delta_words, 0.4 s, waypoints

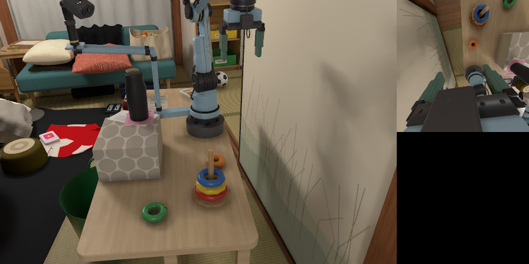R 117 274 928, 0 100 0, -98 0 -20, 94. Camera 1308, -1 50 87, 100 3 0

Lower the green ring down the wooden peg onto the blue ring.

R left 105 down 60 near 103 tipaway 5 cw 6 tipleft 1
